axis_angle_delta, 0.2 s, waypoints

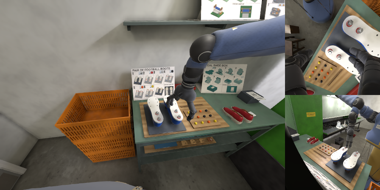R 576 -34 198, 0 0 -100, 53 85 0, 113, tips 0 -72 177, 15 63 178, -15 64 178. Base. Camera 136 27 639, 72 29 -64, 37 -93 0

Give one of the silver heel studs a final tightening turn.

position: -0.7 1.3 0.0; rotation: 0.01 0.00 1.00 11.0; gripper: 9.6; thumb: 0.0 0.8 0.0; index: 0.0 -1.2 0.0; middle: 0.0 -1.1 0.0
base: 0.0 0.0 0.0
